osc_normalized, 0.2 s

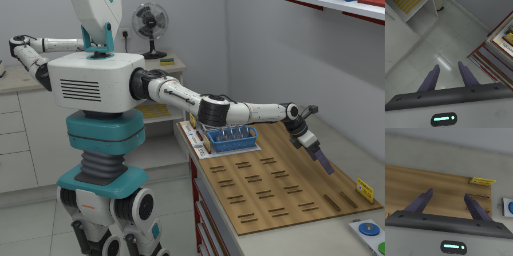R 243 -778 911, 34 -42 -84, -78 -62 0, 102. L 489 290 1040, 42 0 -91, 0 -100 0, 60. Base. Camera -1221 -1027 1665, 82 43 -38, 44 -90 -7

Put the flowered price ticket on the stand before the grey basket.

[-0.150, -0.315, -0.034, -0.008, -0.004, 0.001, -0.59, 0.000, 0.000, 0.000, 0.000, 0.000, 0.000, 0.06, 0.000, 0.000, 0.000]
